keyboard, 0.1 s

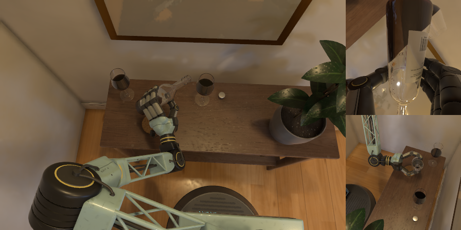R -72 906 409, -16 0 99, -71 -69 -12, 63, tips 0 -41 175, 30 45 178, 0 45 178, -30 45 178. Camera 1858, -2 94 33, 100 2 0

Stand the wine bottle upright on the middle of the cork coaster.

> a5 r2 s5 l4 x15
